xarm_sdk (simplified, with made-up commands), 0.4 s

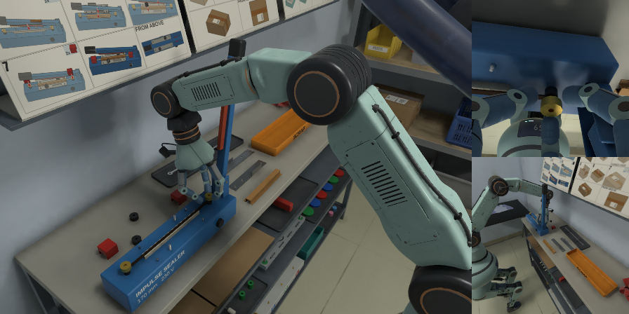R 480 -4 930, -29 -4 -96, -37 -92 15, 27, tips 0 -22 147, 19 10 146, -19 11 146. Base. Camera 51 494 1489, 47 -68 -57, -82 -58 1
arm.set_servo_cartesian([479.6, -3.9, 929.9, 171.2, 14.8, -24.1])
arm.set_gripper_position(161)
arm.move_thumb(0.0, -21.7, 146.5)
arm.move_index(18.7, 10.3, 146.1)
arm.move_middle(-18.6, 10.6, 146.4)
base.move(0.0, 0.0, 0.0)

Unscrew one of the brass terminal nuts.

arm.set_servo_cartesian([479.7, -4.0, 930.0, 171.2, 14.8, -23.9])
arm.set_gripper_position(104)
arm.move_thumb(0.0, -16.7, 146.5)
arm.move_index(14.4, 8.1, 146.1)
arm.move_middle(-14.6, 8.6, 146.4)
